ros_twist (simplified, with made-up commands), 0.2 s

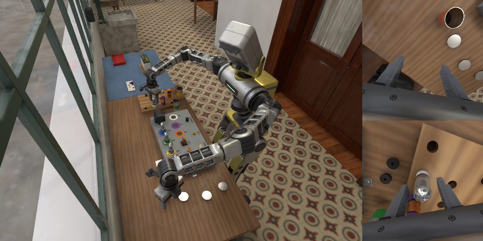R 430 -431 83, 0 0 -100, 44 -90 0, 52. L 592 363 193, 0 0 -100, -90 -44 0, 68. Base. Camera 697 768 1020, -27 -68 -69, -92 38 -2

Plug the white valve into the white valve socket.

right_twist: {linear: {x: -0.001, y: 0.000, z: -0.002}, angular: {x: 0.00, y: 0.00, z: 0.00}}
right_gripper: {position: 0.012}
left_twist: {linear: {x: 0.000, y: 0.000, z: 0.000}, angular: {x: 0.00, y: 0.00, z: 0.00}}
left_gripper: {position: 0.068}
cmd_vel: {linear: {x: 0.000, y: 0.000}, angular: {z: 0.00}}
